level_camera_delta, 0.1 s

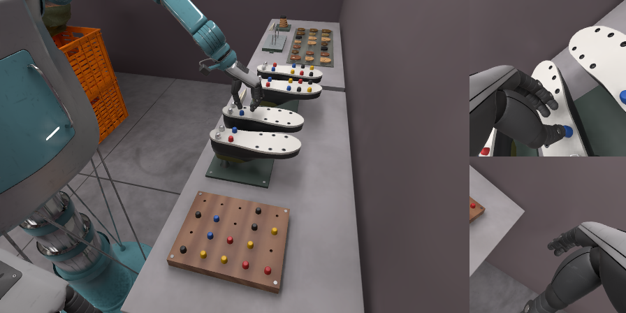R -199 346 96, 0 100 0, 94 0 -34, 96, tips 15 -12 123, 21 106 124, 4 106 125. L 30 447 712, 0 100 0, -99 0 11, 22, tips 15 -28 124, 24 -66 126, 6 -65 125. Base. Camera 586, -1 68 73, 100 1 0

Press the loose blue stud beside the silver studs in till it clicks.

L505510501500500500501t500500500i500500500m500499500 B500500500
